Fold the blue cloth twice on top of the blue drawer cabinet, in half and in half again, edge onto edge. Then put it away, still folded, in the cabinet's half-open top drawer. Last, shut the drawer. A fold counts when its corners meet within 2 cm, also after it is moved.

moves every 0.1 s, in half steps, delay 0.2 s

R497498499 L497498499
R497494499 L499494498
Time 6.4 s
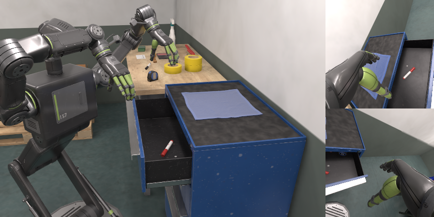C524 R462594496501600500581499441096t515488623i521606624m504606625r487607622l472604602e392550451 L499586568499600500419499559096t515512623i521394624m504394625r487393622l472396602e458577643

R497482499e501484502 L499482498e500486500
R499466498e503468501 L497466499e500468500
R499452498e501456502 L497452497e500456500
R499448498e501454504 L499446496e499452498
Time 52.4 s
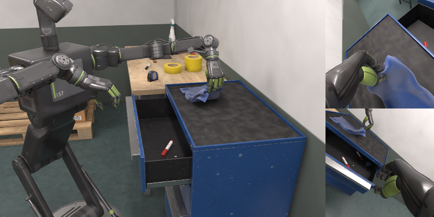C524 R450605491524597505595476519025t515527624i521567625m504567625r488567621l472570609e378569416 L557623572498599513483486598003t515466625i521448626m505448626r488453621l472451609e491587621

hold
hold
hold
hold
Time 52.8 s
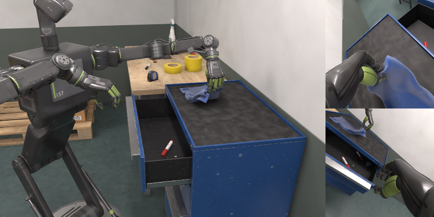C524 R450605491524597505595476519025t515527624i521567625m504567625r488567621l472570609e378569416 L557623572498599513483486598003t515465625i520447626m506448626r488453621l472451609e491587621

hold
L492478524486500497500
L489460549473500495500
L486456563466500494500
L484464564466502494500
L485476561466500494500
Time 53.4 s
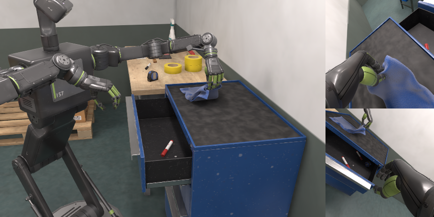C524 R450606491524597506595476519025t515527624i521567625m504567625r488567621l472570609e379569416 L556620576499600504483496598002t515465625i520447626m506448626r488453621l472451609e488587626

L487484556466500494500
L487492556466500494500
L485498557466500494500
L486502559466500494500
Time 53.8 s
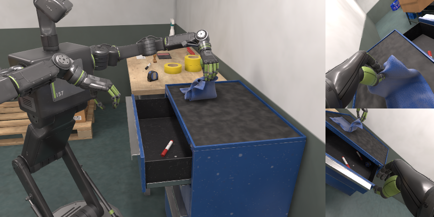C524 R450605491524597505595476519025t515527624i521567625m504567625r488567621l472570609e378569416 L553614589504597478484523596002t515464625i520446627m506447627r488453621l472451609e479586636

L487500556466500494500
L491500533480500497500
L495498510493500498500
hold
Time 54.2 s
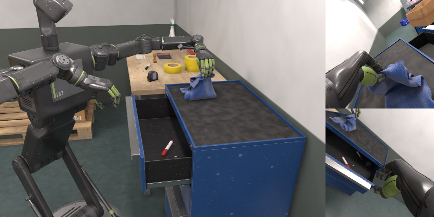C524 R450605491524597505595476519025t515527624i521567625m504567625r488567621l472570609e378570416 L551615600508588454485547587002t515463625i520445627m506446627r488453622l472451609e473584641

hold
hold
hold
hold
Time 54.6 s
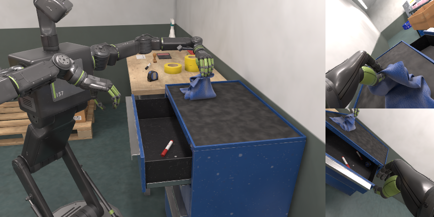C524 R450605491524597505595476519025t515527624i521567625m504567625r488567621l472570609e378570416 L551615601508587451485550585002t515463624i520445627m506446627r488453622l472451609e473584641

hold
hold
hold
hold
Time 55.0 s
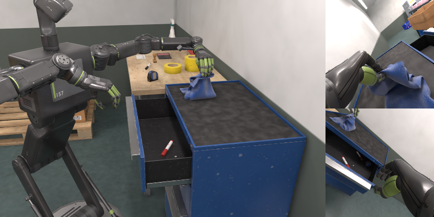C524 R450605491524597505595476519025t515527624i521567625m504567625r488567621l472570609e378570416 L551615602508587451485550585002t515463624i520445627m506446627r488453622l472451609e473584641

hold
L499496481514500503500
L503494463527500505500
L504492454532500505500
L504492454532500505500
L504494455532500505500
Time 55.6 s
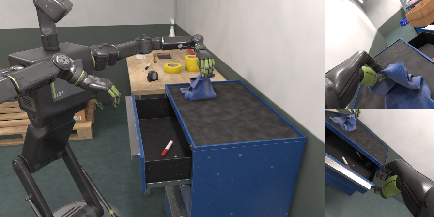C524 R450605491524597505595476519025t515527624i521567625m504567625r488567621l472570609e378570416 L552615598506591460485541590002t515463625i520446627m506446627r488453622l472452609e474585641

L505496457534500504500
L503500458534500506500
L503502458534500506500
L503508458534500504500
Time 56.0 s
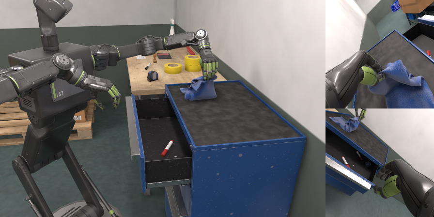C524 R450605491524597505595476519025t515527624i521567625m504567625r488567621l472570609e378570416 L553614591503598480484521596002t515464625i520446627m506447627r488453621l472452609e480586635

L503512458534500504500
L503518458533500507500
L503522458533500507500
L502526461534500504500e531494452
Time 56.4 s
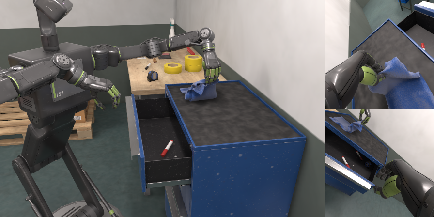C524 R450605491524597505595476519025t515527624i521567625m504567625r488567621l472570609e378569416 L555617582499600508484492598002t515465625i520447626m506448627r488453621l472452609e487587627

L502528461534500504500
L502528461534500504500i499522490
L501526463532500505500
L500514477520500503500
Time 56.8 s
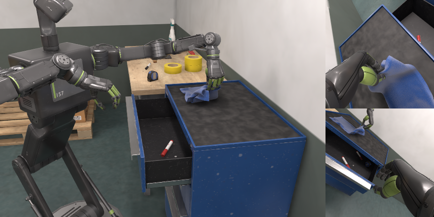C524 R450605491524597505595476519025t515527624i521567625m504567625r488567621l472570609e378569416 L556622574494594532484467593002t515465625i520447626m506448626r488453621l472452609e494586616

hold
hold
hold
hold
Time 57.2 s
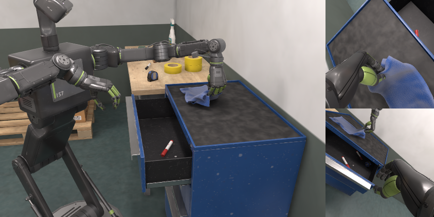C524 R450606491524597505595476519025t515527624i521567625m504567625r488567621l472570609e379569416 L556626569492588547485453587002t515465625i521448626m506449626r488453621l472452609e498586607

hold
hold
hold
hold
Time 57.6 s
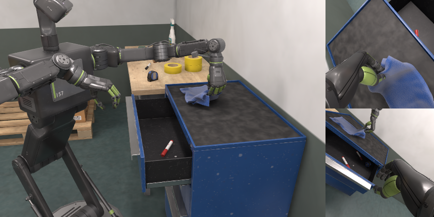C524 R450605491524597505595476519025t515527624i521567625m504567625r488567621l472570609e379569416 L556626570492588546485453587002t515465625i521448626m506449626r488453621l472451609e498586607

L498504479515500499500
L501512457528498500500
L500518444534498500500
L501522452533500498500
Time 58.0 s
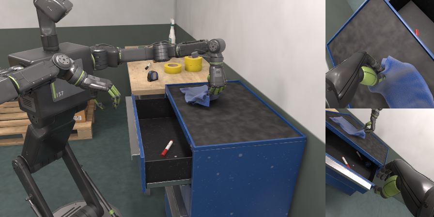C524 R450605491524597505595476519025t515527624i521567625m504567625r488567621l472570609e379569416 L556626569492586550485450585002t515465625i521448626m506449626r488453621l472452609e498586605

L501526470529500497500
L501532487523498498500
L503536497520498497500
L502534499516500498500
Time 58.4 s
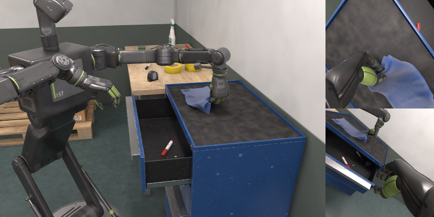C524 R450606490523597506595476519025t515527624i521567625m504567625r488567621l472570609e379569416 L558631559492573568484432571002t515466625i521448626m506449626r488453621l472452609e502586590

L500520500511500500500
hold
hold
hold
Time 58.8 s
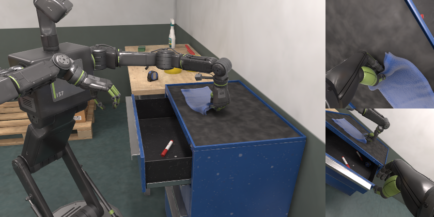C524 R450605491524597505595476519025t515527624i521567625m504567625r488567621l472570609e379569416 L559638560492564576483424562002t515466625i521448626m506449626r488453621l472451609e503589584

Lt504463483l500499500
L497498499t503474489i499512495m499504497r499494501l499494501
Lt501495497i500495499m498490499r499487501l499485501
Lt500510499i500484500m499484500r499479501l500478500
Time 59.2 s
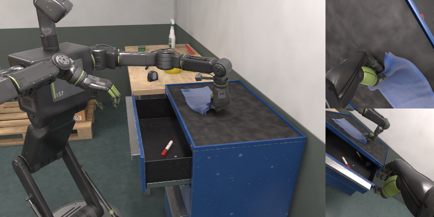C524 R450605491524597505595476519025t515527624i521567625m504567625r488567621l472570609e379569416 L559638559492564576483424562002t515466625i521448626m506449626r488453621l472451609e502589584

Lt500512499i500482499m500487499r500485500l501484500
Lt500514500i500483499m500488500r501492499l501493499
Lt500505500i500494499m500494500r501495499l501496499
Li500499500
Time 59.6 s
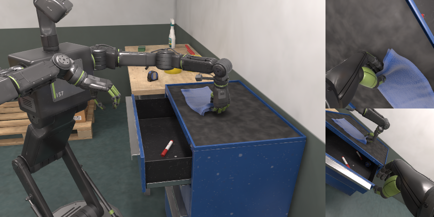C524 R450605491524597505595476519025t515527624i521567625m504567625r488567621l472570609e379569416 L559638559492564577483424562022t515472624i521435626m504435625r487434622l472431610e503589584

hold
Li500501500
L497496497497500499500i500501500
L499494485484502498500
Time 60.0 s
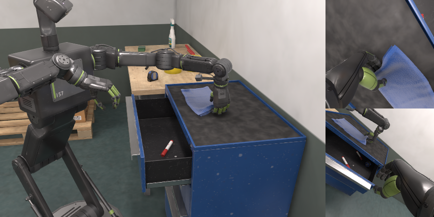C524 R450605491524597505595476519025t515527624i521567625m504567625r488567621l472570609e379569416 L559638559492564577483424562033t515477624i521429625m504429625r488429622l473427609e503589584

L500492472471502496500
L500490468466502496500
L501490470464502496500
L502488471463502497500
